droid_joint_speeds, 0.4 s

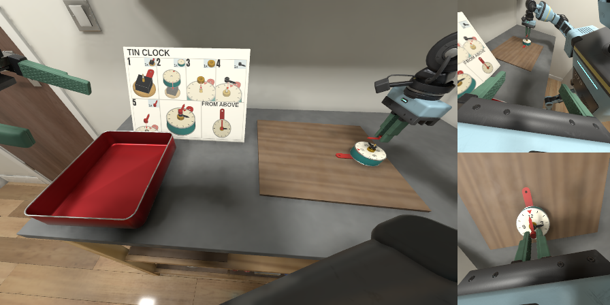R joints 12 94 34 99 -84 104 -56, 409 -552 959, -1 0 -100, 93 -38 -1, 12. L joints 101 40 -27 103 -54 87 -32, 452 135 1142, -17 -90 -41, -98 19 -2, 110. Torso joints 335. Base. Camera 215 -24 1237, 67 -21 -71, -30 -95 0

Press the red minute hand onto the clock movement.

[0.00, -0.01, 0.00, 0.02, 0.00, 0.00, 0.02, 1.00, 0.00, 0.00, 0.00, 0.00, 0.00, 0.00, 0.00, 0.00, 0.000, 0.000, 0.000, 0.000]
